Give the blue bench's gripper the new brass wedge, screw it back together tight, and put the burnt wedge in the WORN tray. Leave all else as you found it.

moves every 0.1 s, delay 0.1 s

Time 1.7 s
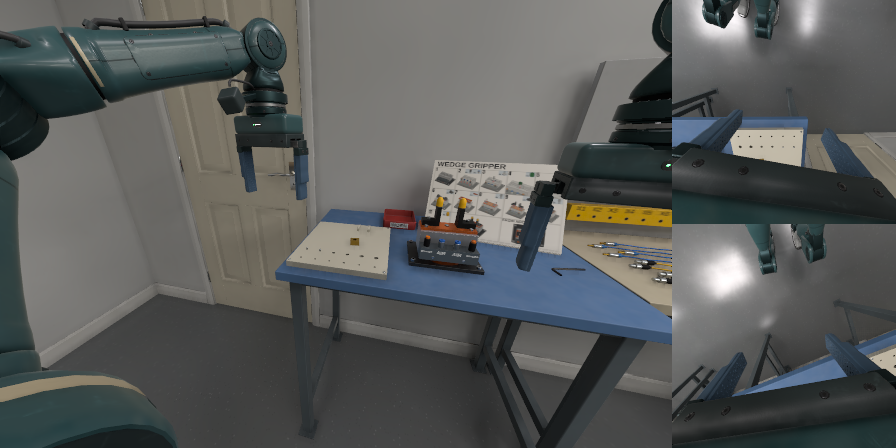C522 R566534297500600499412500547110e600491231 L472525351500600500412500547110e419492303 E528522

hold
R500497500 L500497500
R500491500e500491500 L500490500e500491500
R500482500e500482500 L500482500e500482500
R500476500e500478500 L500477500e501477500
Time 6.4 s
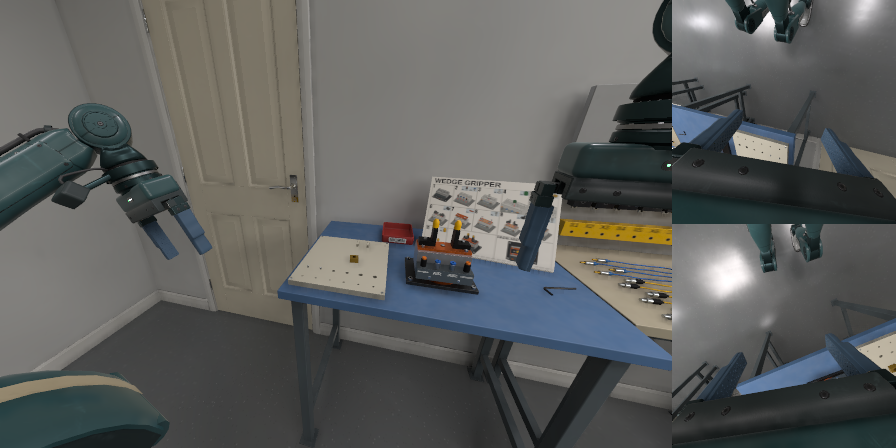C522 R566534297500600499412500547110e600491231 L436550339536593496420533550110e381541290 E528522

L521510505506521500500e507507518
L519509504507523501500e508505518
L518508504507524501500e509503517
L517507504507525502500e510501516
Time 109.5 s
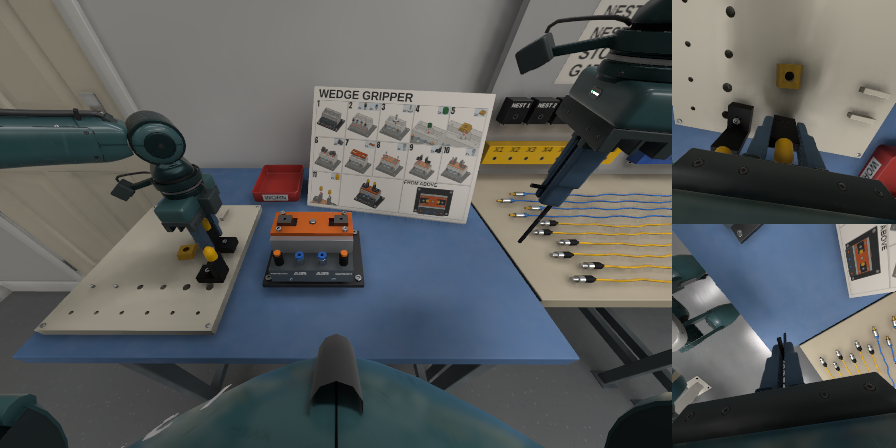C543 R566542307501600499535500594004e623509263 L436588330500600500501500600031e382515279 E500543

L500505500
hold
hold
L500501500500500500515
hold
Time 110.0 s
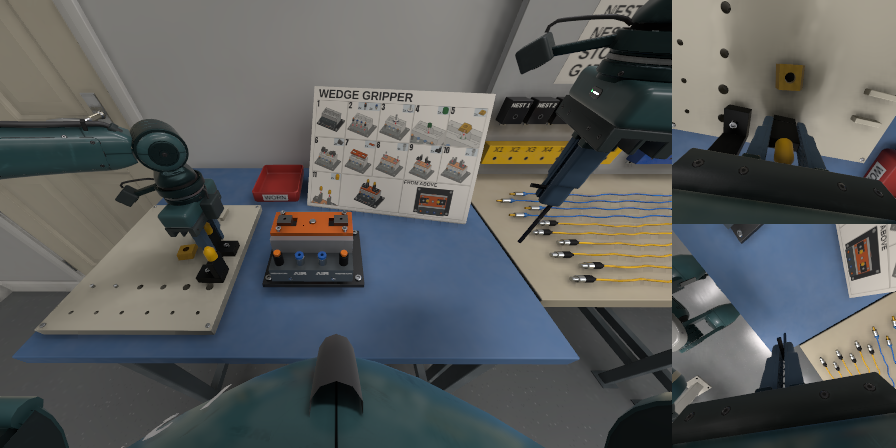C543 R566542307501600499535500594004e623509263 L436589330500600500501500600031e382517280 E500543

hold
hold
R495500502500509500500 L501495500
R485500506500526500500 L500485500
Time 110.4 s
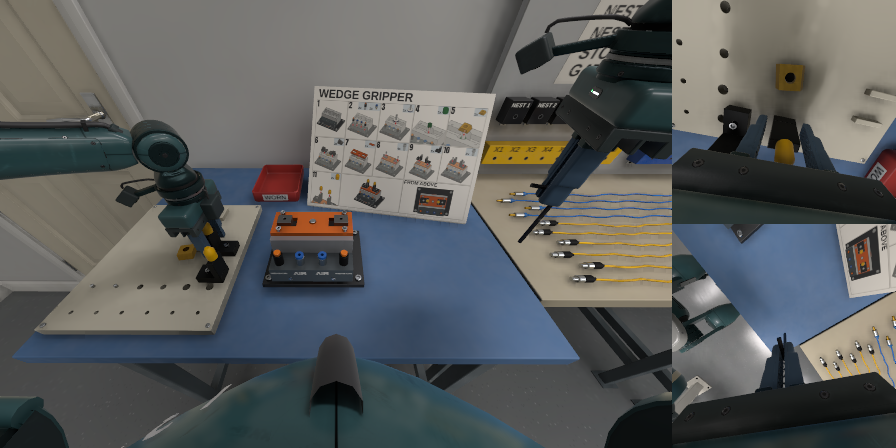C543 R566542307501600499536500593004e622508264 L436589330500600500501500600046e382517279 E500543

R473500509500538500500 L500476500
R461500512500541501500e475474519 L500470500
R452500515501541501500 L500468500
R445500516501542500500 L500469500
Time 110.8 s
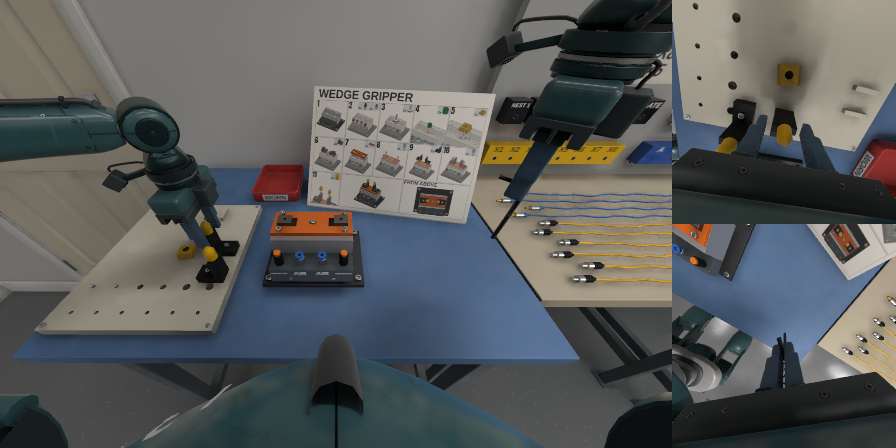C543 R553542311501600498580501560004e612498272 L436578330500600501501499600046e382513277 E500543

R443500516500542501500 L497473500
R444501515500542501500e453475521 L491478500
R449502514500542501500e454477515 L479482499e492498486
R454502512501542501500 L462482498e486503478
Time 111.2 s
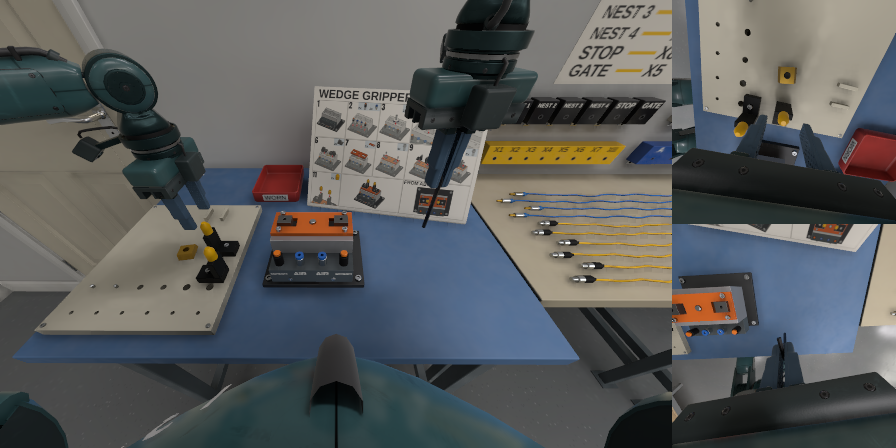C543 R529543318500600498600500502004e591487282 L433567330500600501501499600046e380511274 E500543

R459503510501542501500 L450485498e482509474
R465503508500542501500 L444490498e482514474
R471504507500541501500 L444494498e485514477
R476506506500541500500 L449495498e488512480
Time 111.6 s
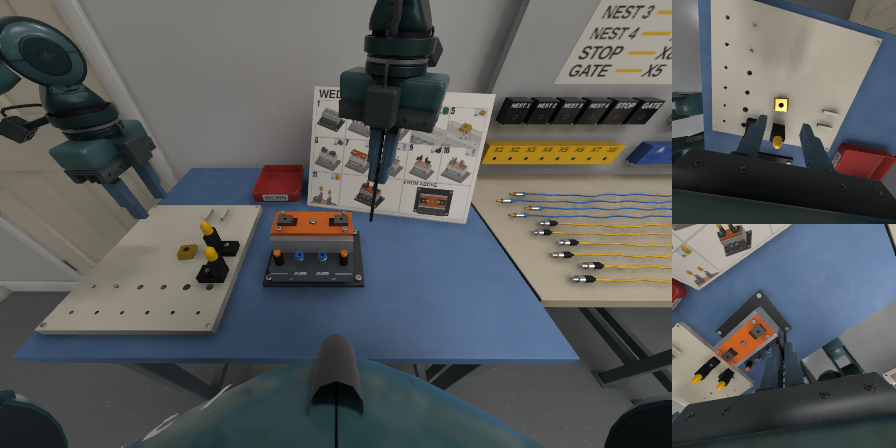C543 R512544323499600499582500442004e575481284 L411561329500600501501499600046e373516263 E500543

R483507503500542500500 L460495498
R491509501501542501500 L473496499
R497507500501532501500 L485497500
R500503499500515500500 L494499500
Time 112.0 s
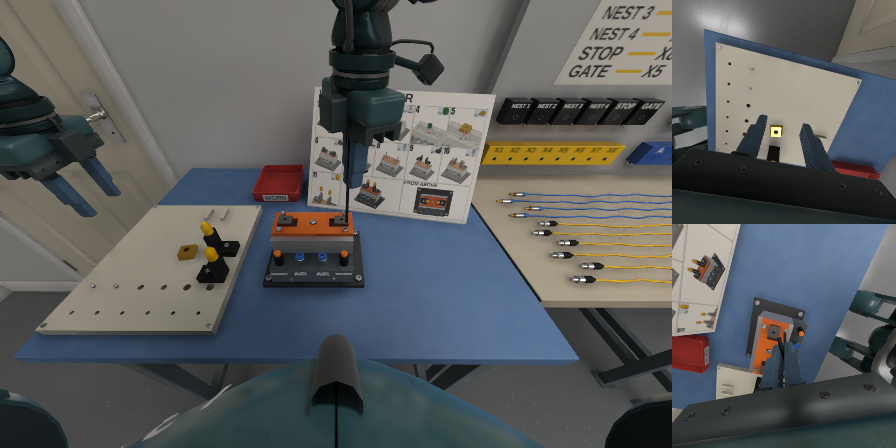C543 R506548324499600500533501406004e568478282 L396559329500600501501499600046e371519259 E500543

hold
R500500500 L500500500
R500500500500500500500
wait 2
R500503500500496500500
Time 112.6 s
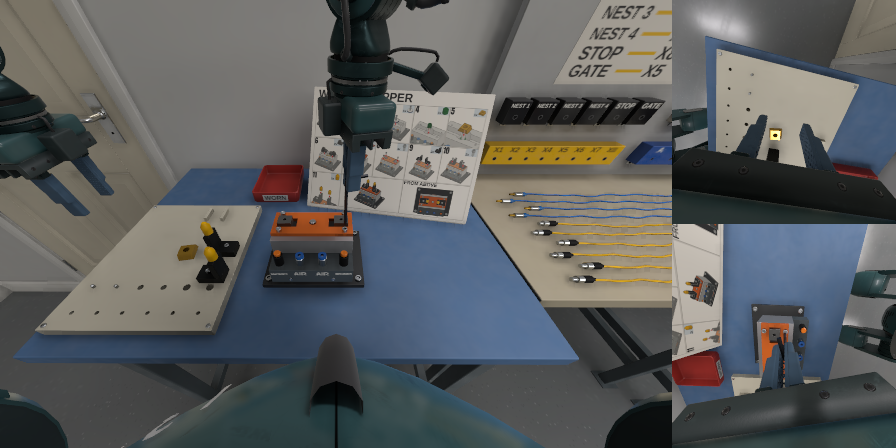C543 R506548323499600500526501403004e568477282 L395559328500600500501500600046e371520259 E500543

R500507500499492501500
R500507500499494501500
R500505500500497500500
R500505500501497500500
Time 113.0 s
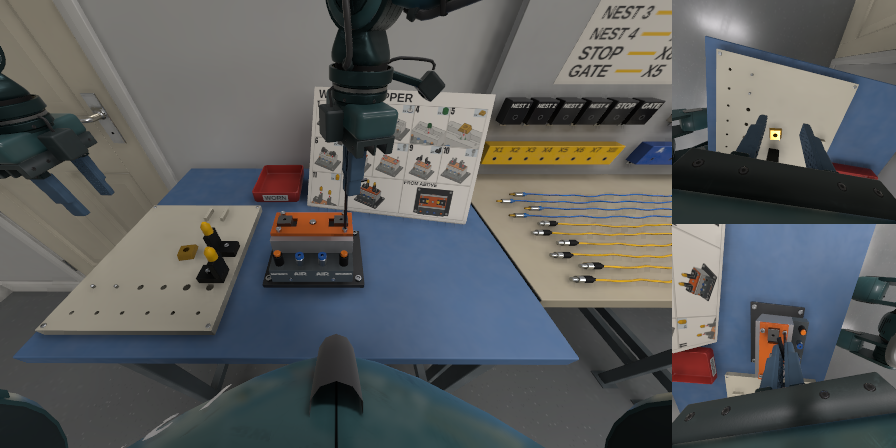C543 R506550323498600499534500406004e568479283 L395559328500600500501500600046e371519259 E500543

R500506501500492500500
R499505502500474500500
R498504503500455499500
R497502502500446499500
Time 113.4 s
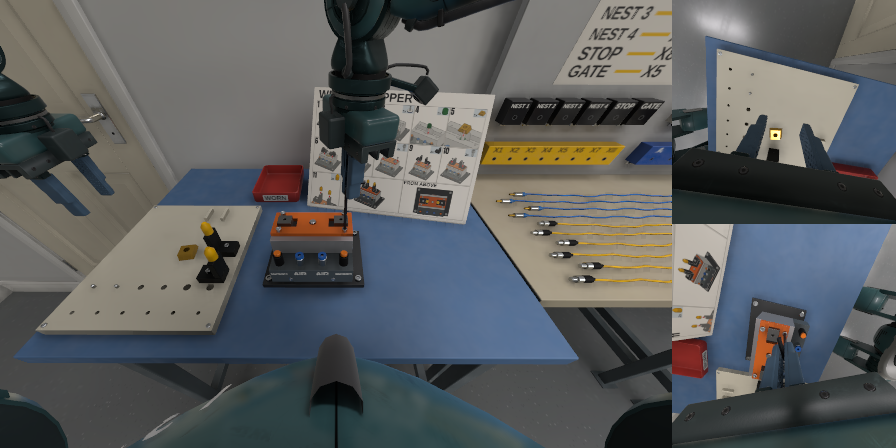C543 R506552324498600500558501419004e570482287 L395559329500600501501499600046e371520259 E500543

R497502502500445500500
R497502501500444500500e504515512
R497502501500444500500
R497502500500444500500
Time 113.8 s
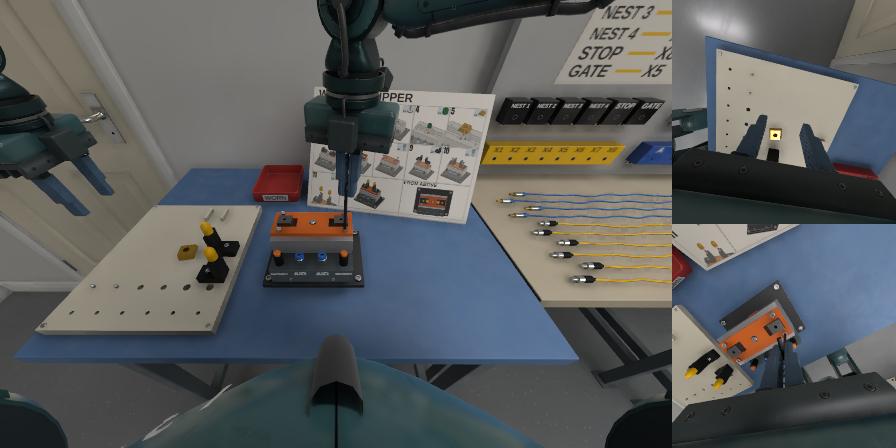C543 R504552325500600499599500488004e572489293 L395559328500600500501500600046e371519259 E500543

R497502499500444500500
R497502498500444500500
R497502498500445499500e500512509
R498502497500444499500
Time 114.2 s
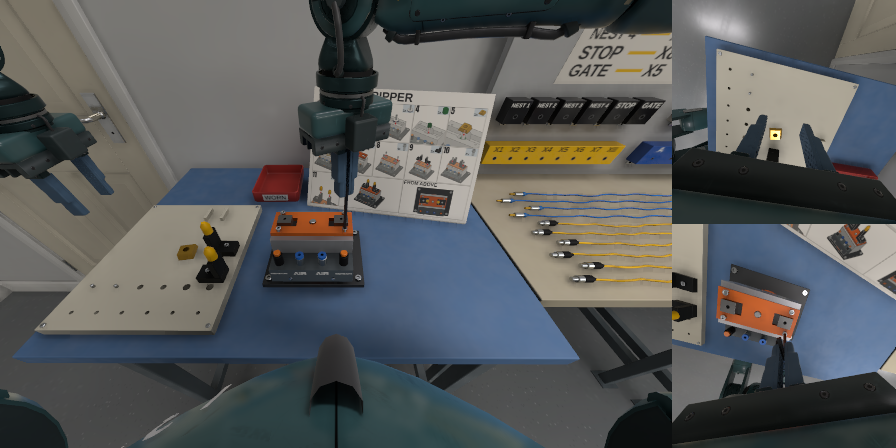C543 R503552324501600499575500566004e572495297 L395559329500600501501499600046e371519259 E500543

R499502497500444499500
R500502496499444500500
R500502496499444500500e503512506
R501502496499444499500e502510505
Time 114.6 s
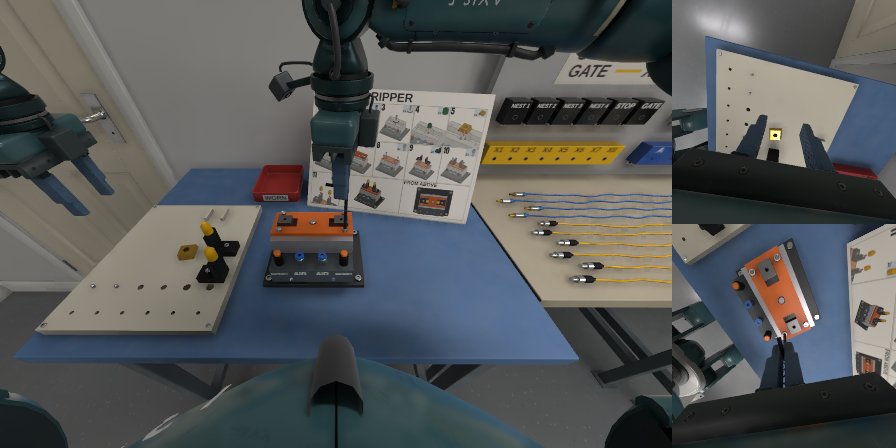C543 R502552323501600500502500600004e573500300 L395559329500600501501499600046e371520259 E500543

R502502496500444499500e503511505
R503502497500444500500
R503501497499445499500
R503501498499445499500
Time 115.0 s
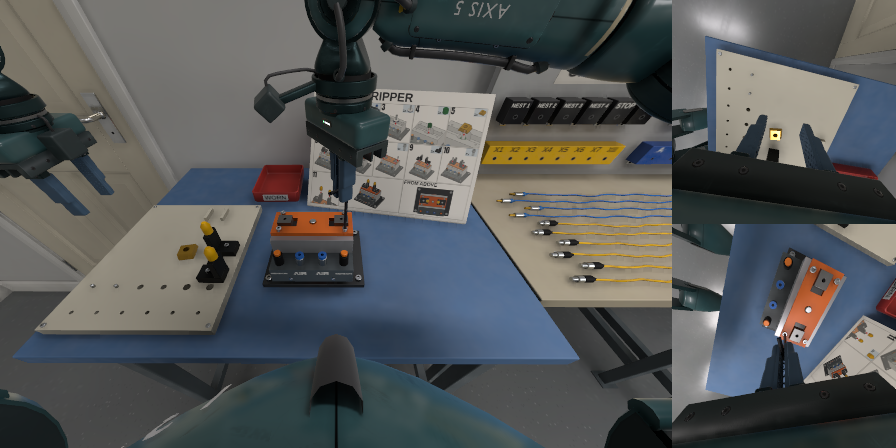C543 R503551321501600502427499569004e575505303 L395559329500600501501499600046e371519259 E500543

R503501499500444499500
R504501499500444500500e505511503
R504501500500444500500e505510503
R504501501500444499500e503512504
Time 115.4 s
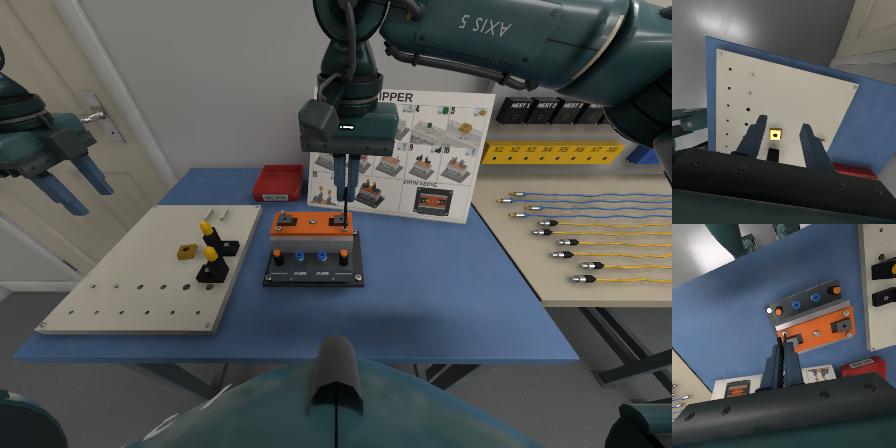C543 R504551321500600502400500492004e577510304 L395559329500600501501499600046e371519259 E500543

R503501501500445499500e502512504
R503501502500445499500
R502500502499452499500
R501495500499491500500
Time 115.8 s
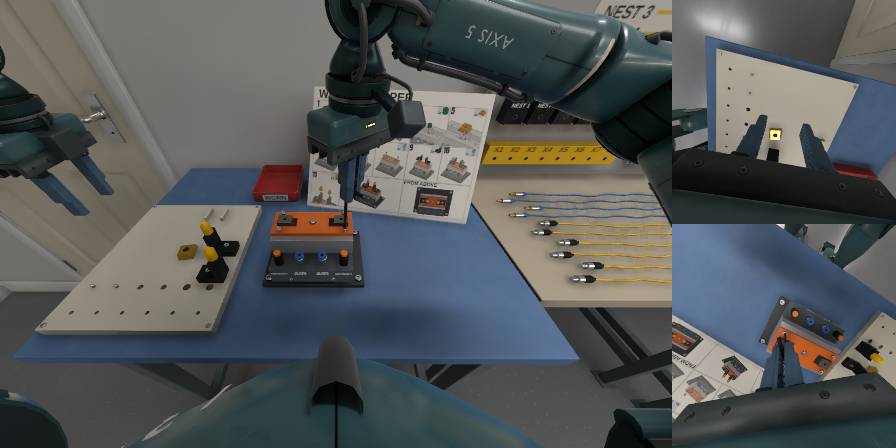C543 R506551322499600502438501422004e577516306 L395559329500600501501499600046e371519259 E500543

R499490498500532500500e500480493
R498491497500552500500e499470489
R497496498500555500500e498477491
R496499499500555501500e497485494
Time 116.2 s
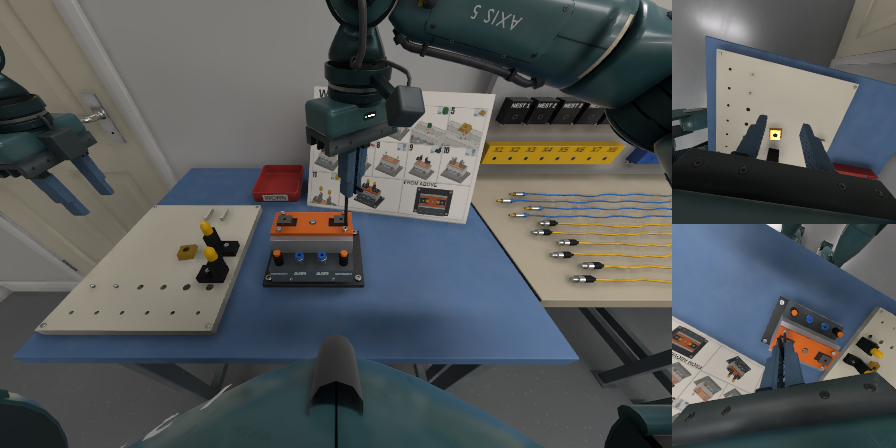C543 R505549321500600502410501456004e577507303 L395559329500600501501499600046e371519259 E500543

R496500500500555501500e496487495
R496500500500555501500e495486494
R497500501500556501500
R497500502500556501500
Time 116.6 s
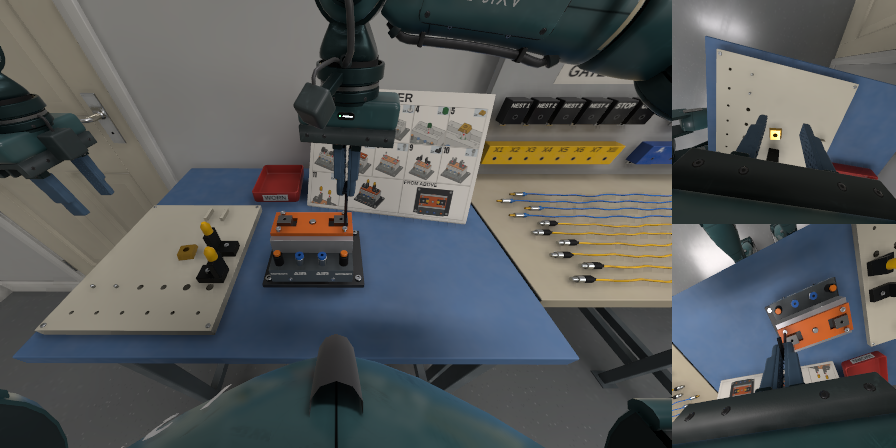C543 R503549321501600502407500537004e575501300 L395559328500600500501500600046e371519259 E500543

R497500503499555501500
R498499503500555500500e494486493
R499500503500555500500
R499500503500555501500
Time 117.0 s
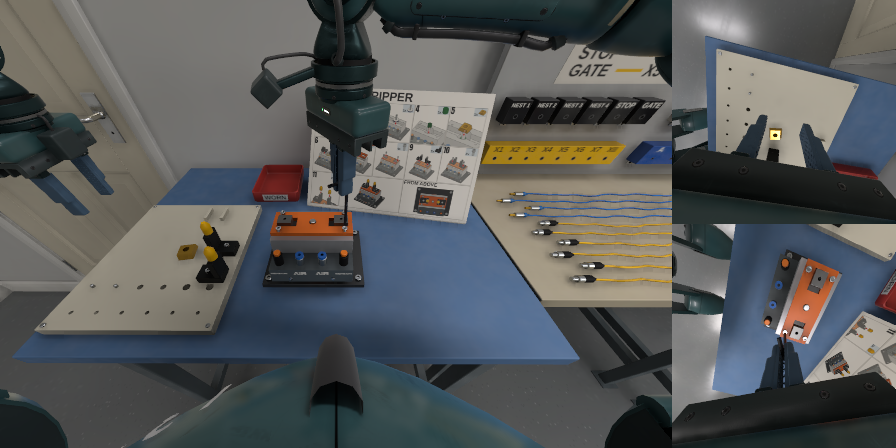C543 R503548322502600500465500594004e573496298 L395559328500600500501500600046e371519259 E500543

R500500504500555501500
R501500504500556500500
R501500503500556500500
R502499503500555500500
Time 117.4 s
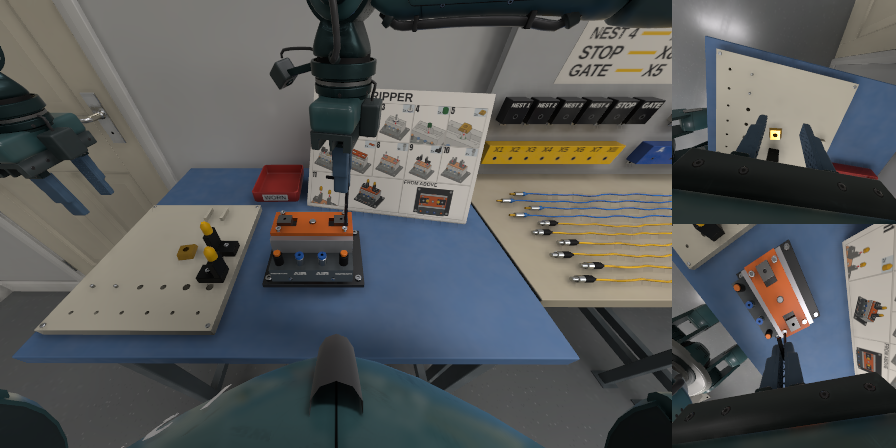C543 R503549324501600499546500589004e571491295 L395559329500600501501499600046e371519259 E500543

R503499503500555500500
R503500502500555501500e497486489
R503500501500555501500
R503500500500555500500
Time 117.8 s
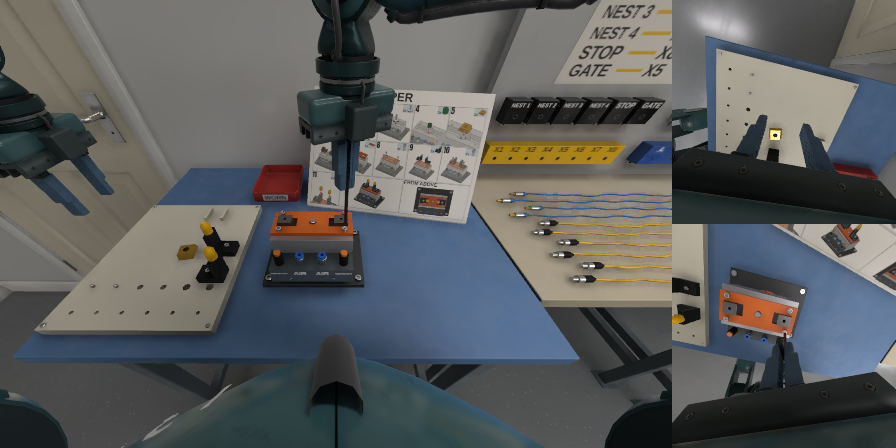C543 R504549325500600499597500525004e570486290 L395559328500600500501500600046e371519259 E500543

R504500500500556500500
R504500499500556500500e494483484
R503500498500555500500e491483482
R502500497500555500500
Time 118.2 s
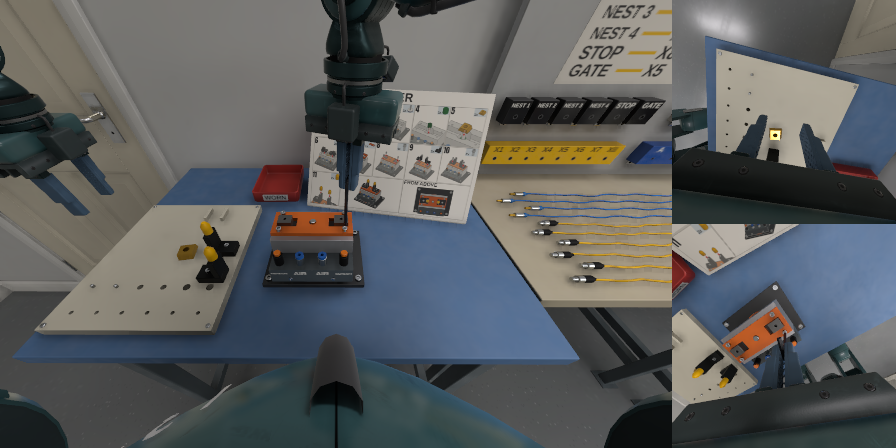C543 R505549324499600499584500445004e567479284 L395559329500600500501500600046e371520259 E500543

R502500497500551501500
R501499499500532501500e498494493
hold
R500500500499502500500
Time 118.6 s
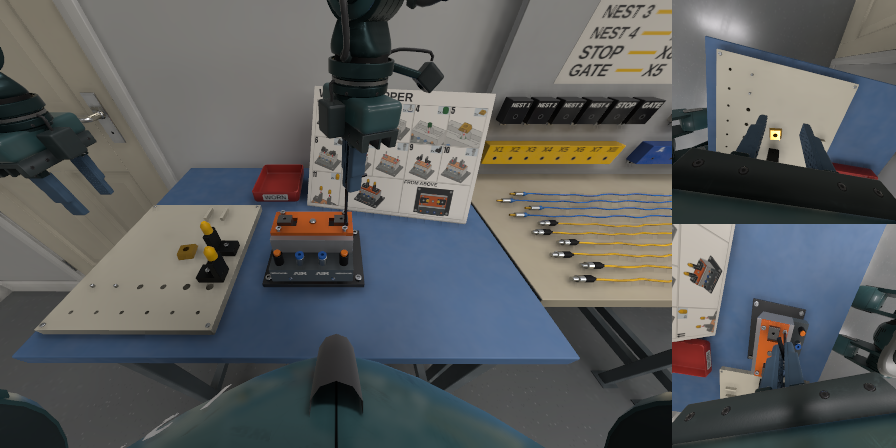C543 R506548324498600500538501408004e566476280 L395559329500600501501499600046e371519259 E500543

hold
hold
R500504500501502500500
R501508500501503500500
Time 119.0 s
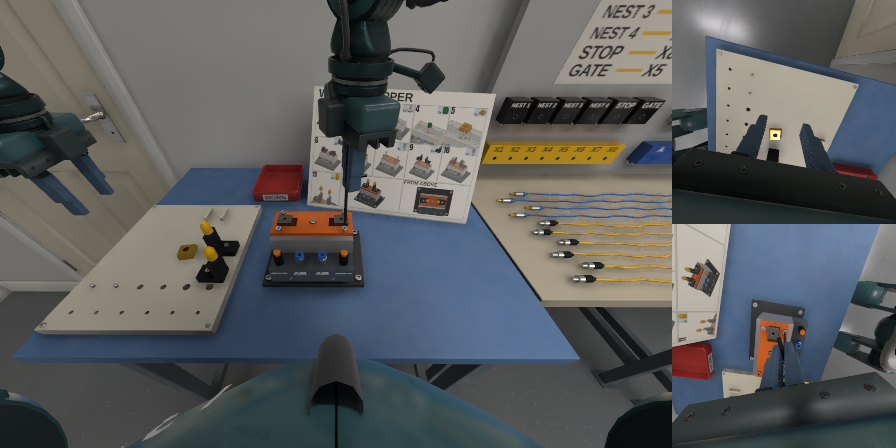C543 R506548324498600499537500407004e566476280 L395559329500600501501499600046e371519259 E500543

R500509500501500500500
R500507501500493500500
R499504502500474499500
R499502503500455499500
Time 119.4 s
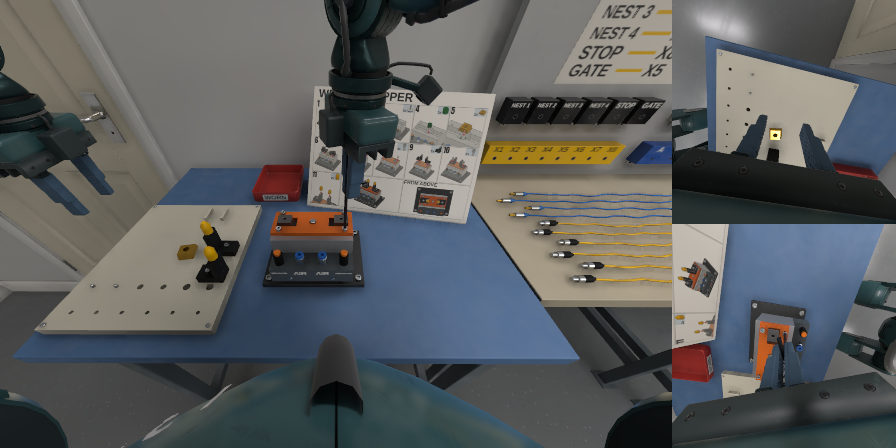C543 R506551324498600500544501410004e567477282 L395559329500600501501499600046e371519259 E500543

R498502503500445499500
R497502503500443500500
R497501502500443500500e507515514
R497501501500443500500
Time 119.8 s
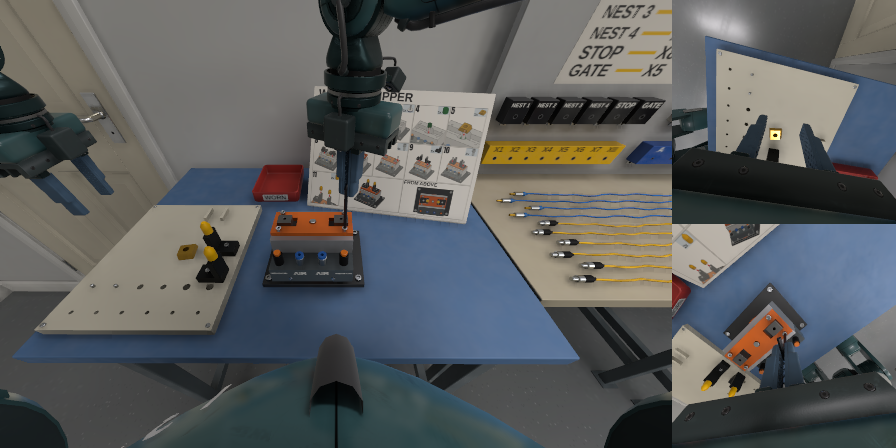C543 R505551325499600499595500469004e570485289 L395559329500600501501499600046e371519259 E500543

R497501500501443500500
R497501499500443500500
R497501498500443500500
R497501497500443500500e502513509
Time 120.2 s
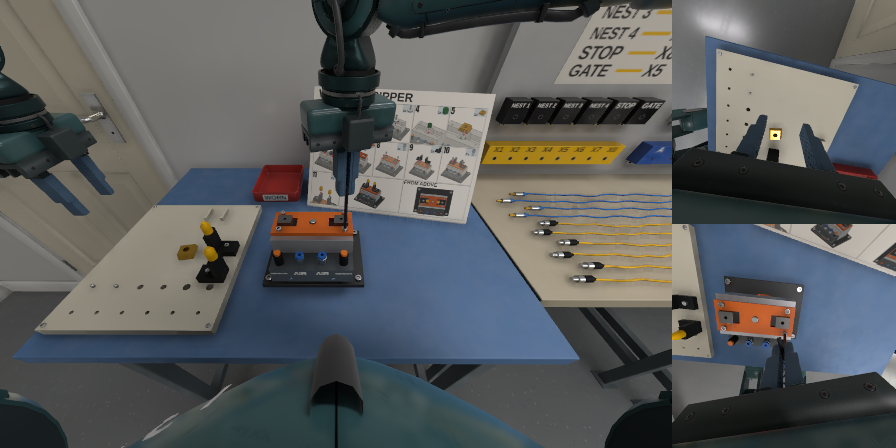C543 R503551324500600499586500551004e572492295 L395559329500600501501499600046e371519259 E500543

R498501497500443500500
R498501496500443500500
R499501496500443500500
R500501496499443500500e503512507
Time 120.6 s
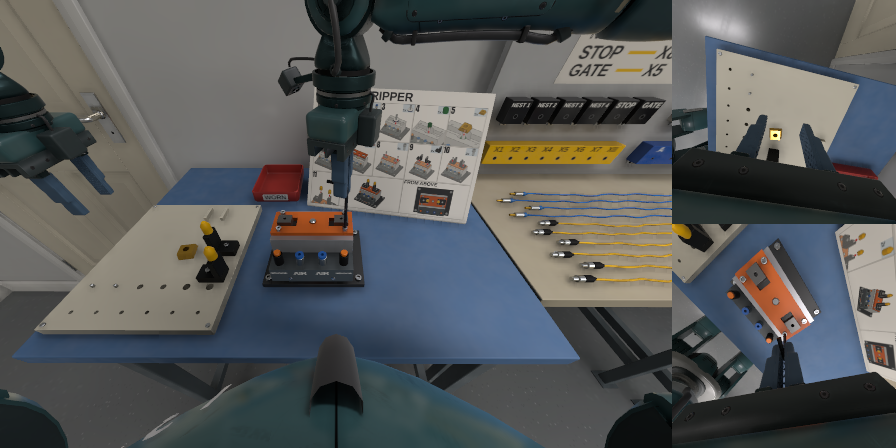C543 R502551323501600500518500598004e573497299 L395559328500600501501500600046e371519259 E500543

R501501496499443499500e503511506
R502501496500443499500e504512506
R503501497500444500500e505513506
R504501497499444500500
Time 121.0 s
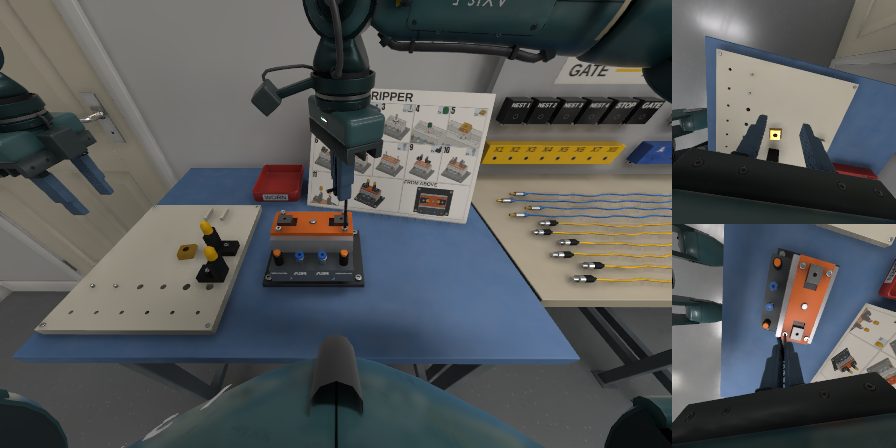C543 R503551322501600501438500578004e575502301 L395559329500600501501499600046e371519259 E500543

R504501498499443499500
R504500499500443499500
R504500499500444499500e504511504
R504500500500444499500e504509503
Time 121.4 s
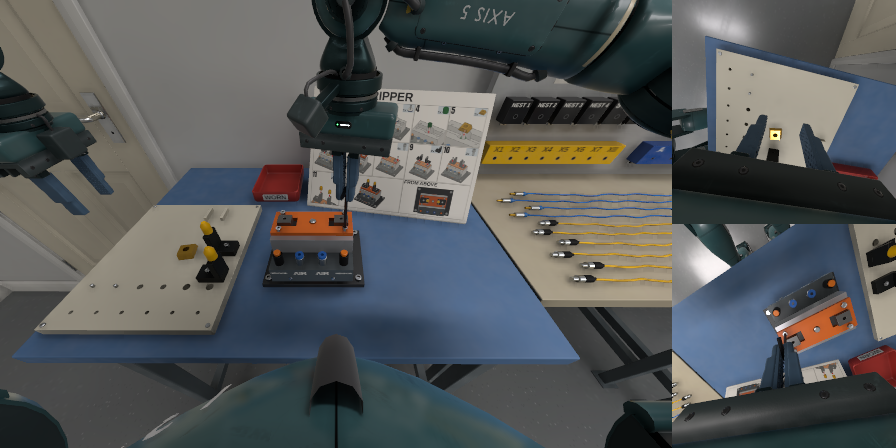C543 R504551321500600501400500505004e577508303 L395559329500600501501499600046e371519259 E500543

R504500501500443499500e503511504
R504500502500444499500e502512504
R503500502500444499500e501512504
R503499502500451499500
